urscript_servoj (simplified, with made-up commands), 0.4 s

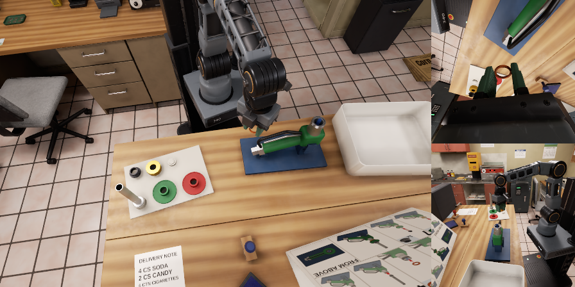R joints 4 1 102 0 77 58, 436 -28 194, 0 0 -100, 88 47 0, 30. Torso joints 428. Base. Camera 730 -246 741, -46 15 -87, 39 92 -5
servoj([0.0724, 0.0163, 1.7872, -0.0030, 1.3416, 1.0085])
rq_move(173)
set_torso([0.428])
set_base([0.000, 0.000, 0.0000])

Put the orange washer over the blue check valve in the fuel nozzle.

servoj([-0.1510, 0.1208, 1.5607, 0.0049, 1.4577, 1.2461])
rq_move(185)
